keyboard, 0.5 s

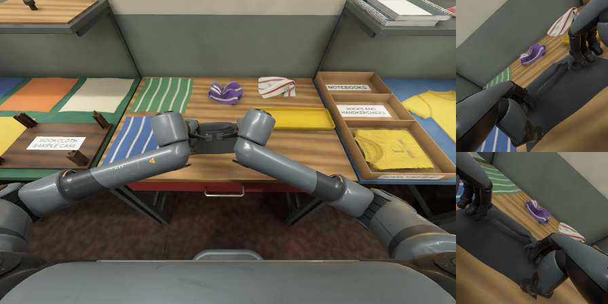R 50 494 389, -1 100 1, -1 -1 100, 38, tips 17 20 124, 26 74 125, 6 74 125, -15 75 121. L -120 494 385, 0 100 1, 0 1 -100, 38, tips 17 -19 124, 26 -74 125, 6 -74 125, -15 -74 121. Base. Head 0 55. Camera 1304, 0 82 57, 100 0 0

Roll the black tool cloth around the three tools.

R> f13 w4 x1 L> f14 w3 x1
